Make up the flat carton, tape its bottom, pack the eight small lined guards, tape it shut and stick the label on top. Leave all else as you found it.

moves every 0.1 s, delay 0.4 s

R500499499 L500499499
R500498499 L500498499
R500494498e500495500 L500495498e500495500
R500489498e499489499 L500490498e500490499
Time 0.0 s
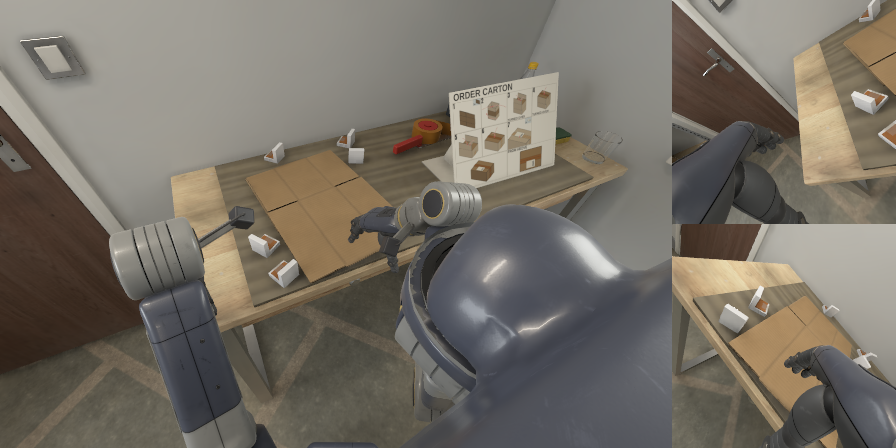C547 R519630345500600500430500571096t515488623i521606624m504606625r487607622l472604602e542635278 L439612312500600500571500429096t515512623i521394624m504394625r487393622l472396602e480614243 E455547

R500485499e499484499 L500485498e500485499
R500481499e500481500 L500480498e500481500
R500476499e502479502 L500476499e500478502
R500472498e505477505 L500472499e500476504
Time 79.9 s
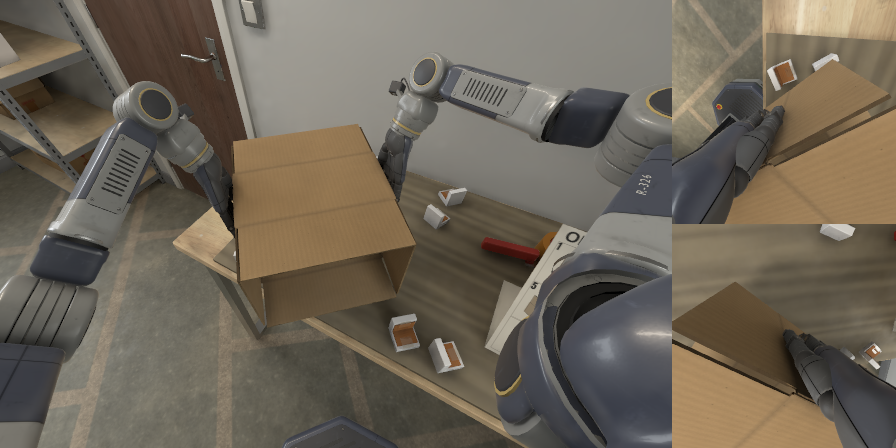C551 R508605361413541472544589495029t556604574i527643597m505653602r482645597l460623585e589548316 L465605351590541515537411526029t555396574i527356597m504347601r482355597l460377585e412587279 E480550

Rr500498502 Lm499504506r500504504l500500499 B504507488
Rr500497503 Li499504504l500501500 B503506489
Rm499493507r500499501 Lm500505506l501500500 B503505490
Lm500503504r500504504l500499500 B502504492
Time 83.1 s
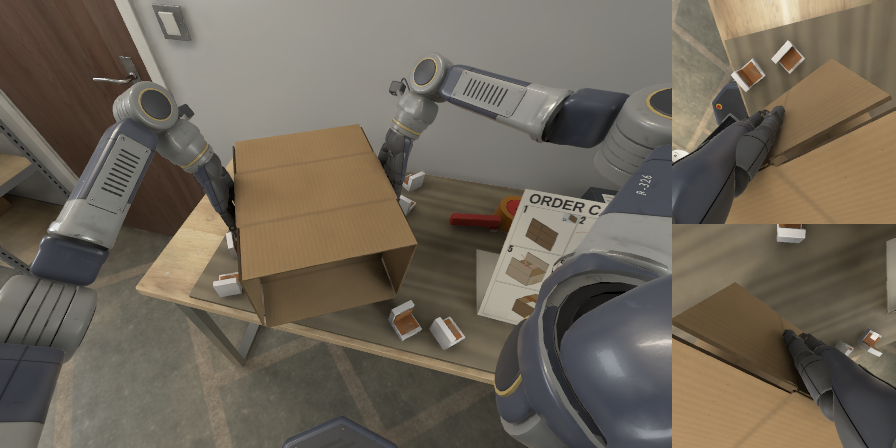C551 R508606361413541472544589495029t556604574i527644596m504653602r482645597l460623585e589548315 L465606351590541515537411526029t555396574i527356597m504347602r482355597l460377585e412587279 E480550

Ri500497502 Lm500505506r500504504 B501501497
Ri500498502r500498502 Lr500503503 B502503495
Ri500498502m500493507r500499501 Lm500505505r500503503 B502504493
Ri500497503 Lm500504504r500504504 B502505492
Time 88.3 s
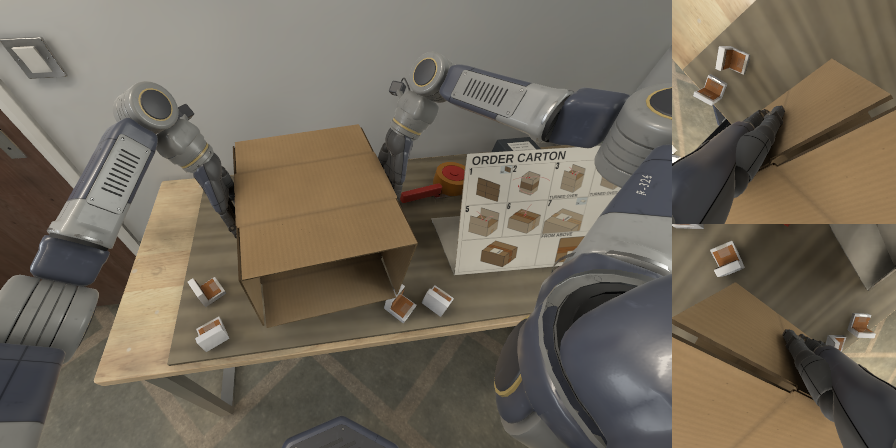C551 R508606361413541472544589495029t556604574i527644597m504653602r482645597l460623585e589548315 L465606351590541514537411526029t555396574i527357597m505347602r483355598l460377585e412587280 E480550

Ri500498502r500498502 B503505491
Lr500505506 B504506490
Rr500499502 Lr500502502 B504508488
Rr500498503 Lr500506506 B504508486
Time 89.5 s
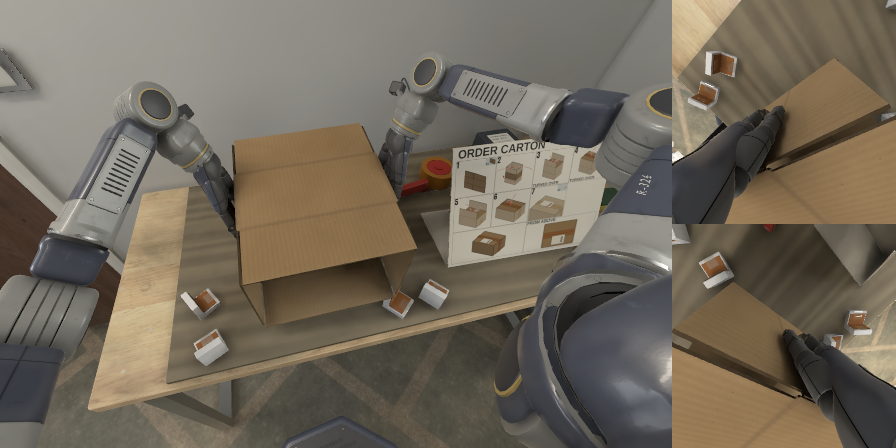C551 R509606361414541471544589495029t556604574i527643597m504653602r482644599l460623585e589548316 L465605351590541515537411526029t555396574i527357597m505347602r482355597l460377585e412587279 E480550

B504507487
Rr500500499 Lr500502503 B503507488
Rm499494507r500500498 Lm499506507 B503506490
Rr500501497 Lr500503504 B502505492
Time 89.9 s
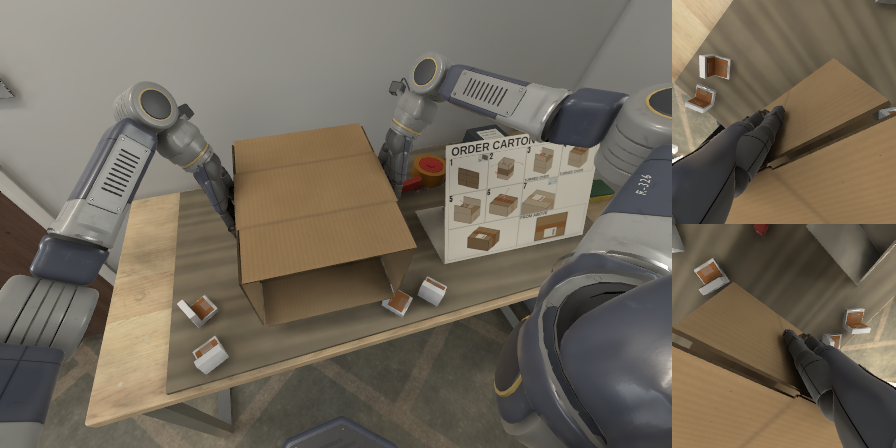C551 R508606361414541471545589495028t556604574i527643597m504652603r482644599l460623585e589548315 L465606351590541515537411526029t555396574i527357597m505346601r482355597l460377585e412587279 E480550

Rr500501496 Lm499505506 B502504494
Rr500502495 Lm499506507 B501503495
Rm499494506r500503494 Lm499507507
Rm499494506r500500499 Lm499509509 B500501499
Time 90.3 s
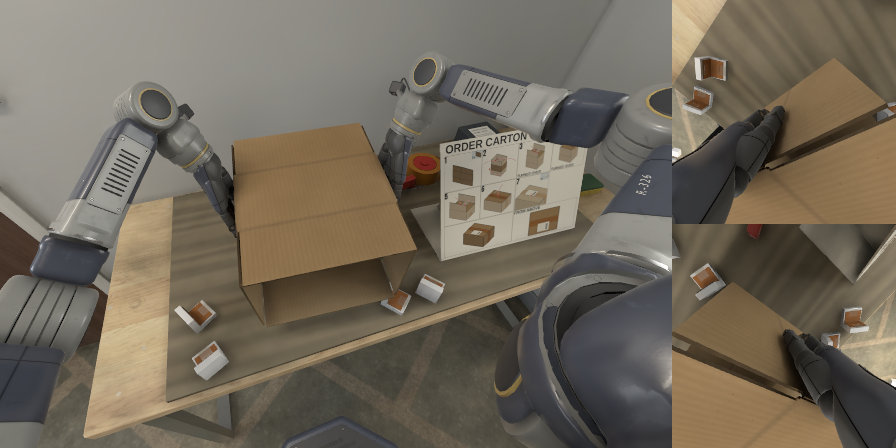C551 R508606361414541471544589495029t556604574i527643597m505653603r483644599l460623585e589548315 L465605351590541515537411525030t555396574i527356596m504346601r482355597l460377585e412587280 E480550

Rr500498503 B501502497
Ri500497504m499493508r500498504 Li500502503m500506505 B502503494
Rr500498504 Lm500504504 B503505491
Rr500497504 Lm500505504r501502502 B504508488
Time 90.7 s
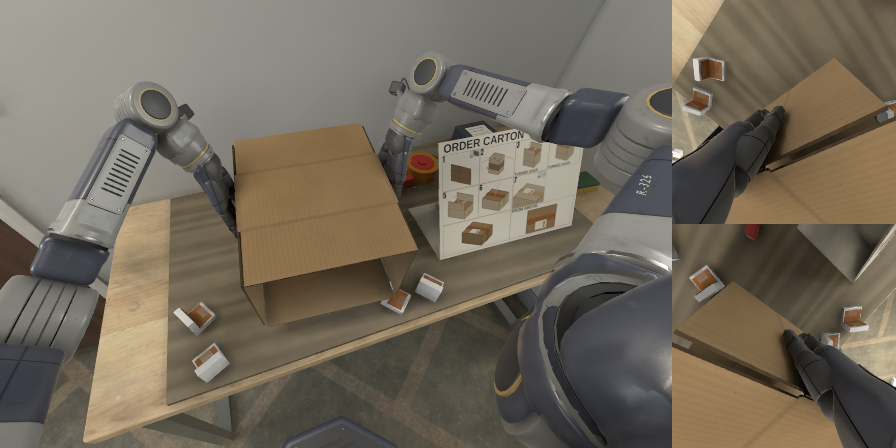C551 R508606361413541472544589495030t556604574i527644596m504654601r482647593l460623585e589548315 L465605351590541515537411525029t555396574i527357597m504347602r482355598l460377585e412587280 E480550

Rm500492508r500499502 Li500501502 B505510484
B505511482
Ri500497504 Lm499505505r500503502 B506512480
Rr500500501 Li500503503m499504505 B507513478
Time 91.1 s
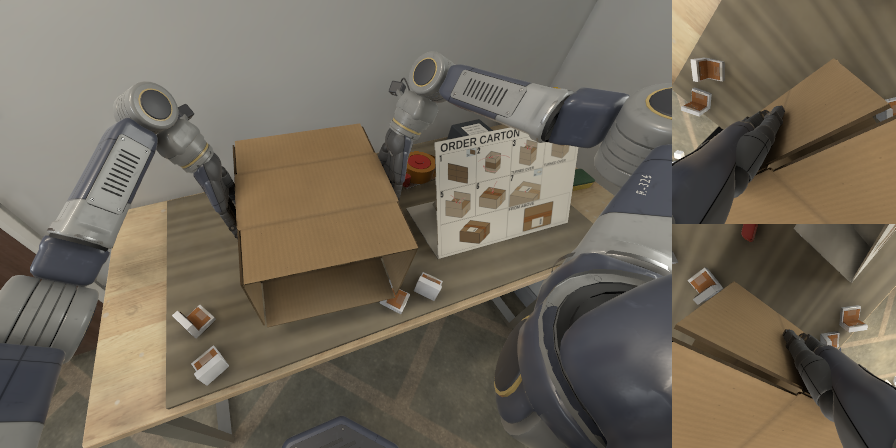C551 R508606361413541472544590495030t556604574i527644596m504654601r482645596l460623585e588548315 L465605351590541515537411526029t555396574i527357597m504347602r482355598l460377585e411587279 E480550

Rr500499501 Li500502502 B507513476
Ri500494506r500497503 Li500502502r500503503 B507514475
Ri500493507r500495505 Li501501501m500506506 B507515475
Ri500495505r500500499 Lm500505506 B507515475
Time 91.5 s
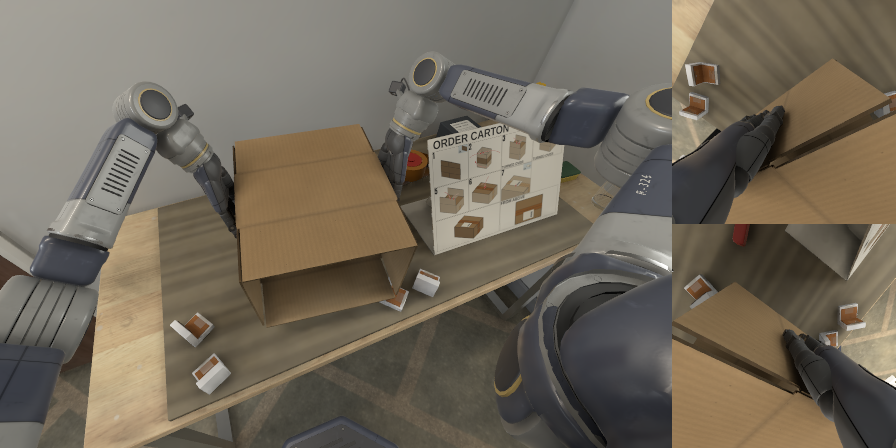C551 R508605361413541472544589495030t556604574i527644597m504654601r482646597l460623585e588548316 L465605351590541515537411525029t555396574i527357597m504347601r483356597l460377585e412587279 E480550

Ri500498502 Lr500502503 B507514476
Ri500499501 Li500501500m500505506 B507514477
Ri500499501m500495505r500501497 Li500501500r500503504 B507513478
Ri500499501r500501497 Li500501500r500502503 B506511480
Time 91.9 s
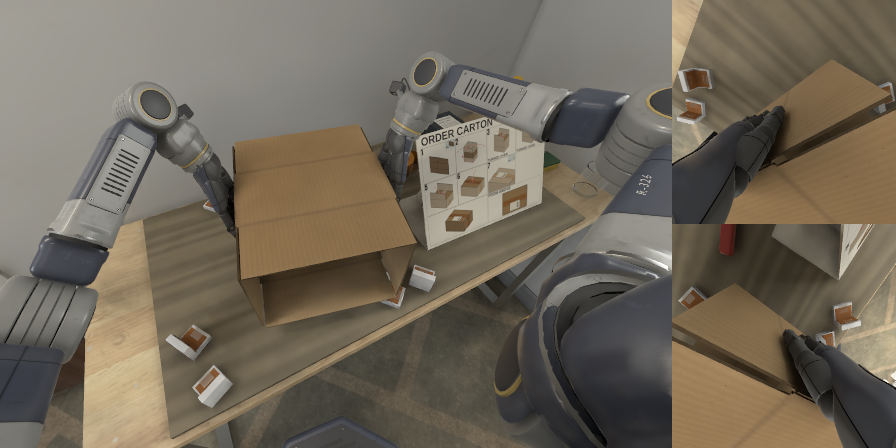C551 R509606361414541472545589495028t556604574i527642599m504652603r482643600l460623585e588548316 L465606351590541515537411526029t555396574i527357598m504347602r482356597l460377585e412587279 E480550

Rm500495506r500501497 Li500501499m500505505 B505510483
Rr500500497 Li500500498r500502502 B504509486
Ri500498502r499500497 Li500499497r500502502 B504507488
Rm500495506 Li500499496 B503505491
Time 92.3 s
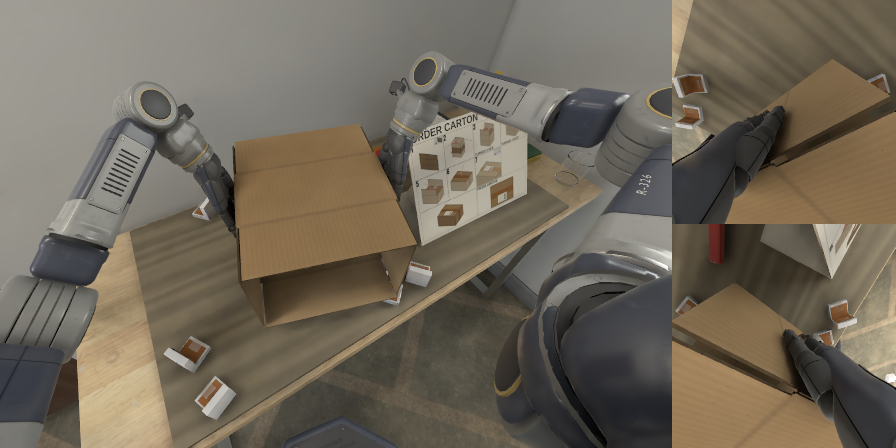C551 R509606361414542471545589495029t556604574i527643597m504653602r482644598l460623585e589548316 L465606351590541515537411526029t555396574i527357598m504347602r483356598l460377585e412587279 E480550

Rm500495506r500500498 Li500498495 B501503495
Ri500497503m500495505r500501500 Li501497494r500502502
Rm500493507r500502500 Li500500499
Rm499494506r500501501 Li500502503
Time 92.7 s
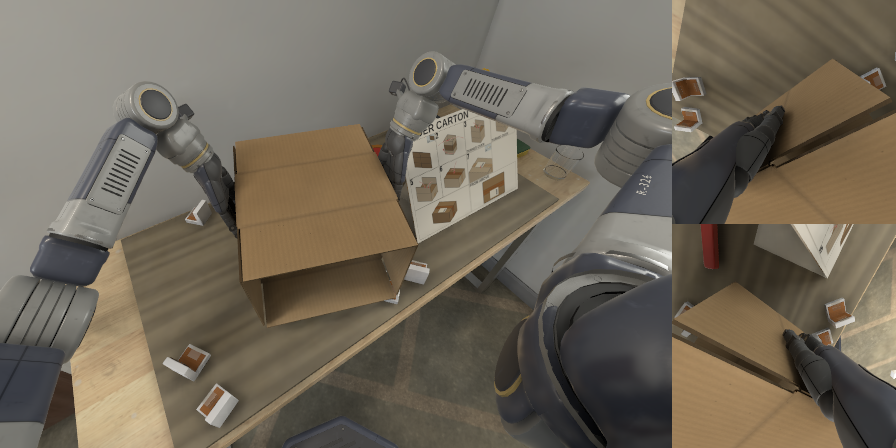C551 R508605361413541472544589495030t556604574i527644596m504654601r482645595l460623585e589548315 L465605351590541515537410525029t555396574i527356597m504347602r483355598l460377585e412587279 E480550

Ri500496504m499493507r500498503 Li499504506
Rm499492508 Lr500503504
Ri499496505 Li500503504m500507507
Ri499496505 Li500501502
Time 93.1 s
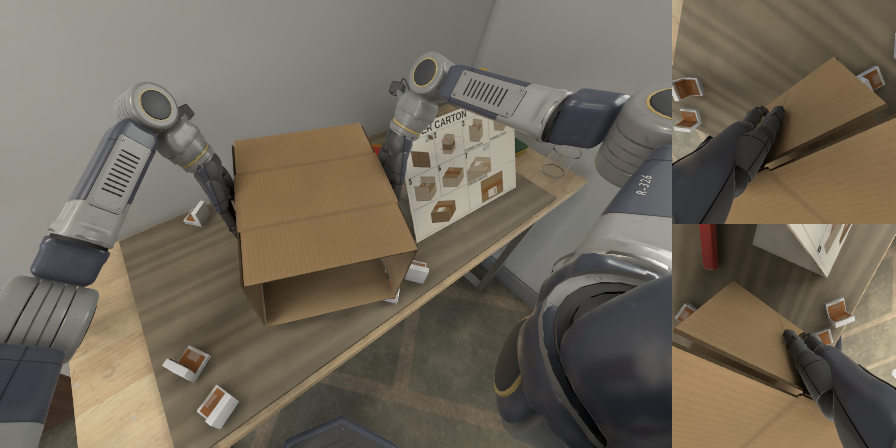C551 R508605361413541472544590495030t556604574i527644596m505654601r482647594l460623585e589549315 L465605351590541515536410525031t555396574i527355593m504346601r482354596l460377585e412587280 E480550

Rr501499502 Lm500507507
Ri500497504 Lm500507508r500502503
hold
R499499498500500500500 L499499498500500500500r500502502
